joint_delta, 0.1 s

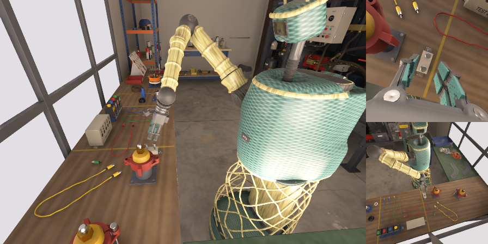R joints 149 38 27 133 88 48 88, 614 -226 122, 36 -7 -93, -17 -98 0, 49. Torso joints 583. Base. Camera 700 552 651, -27 -82 -51, -95 31 1

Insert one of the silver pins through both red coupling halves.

R500499500500500501504500 B500500500
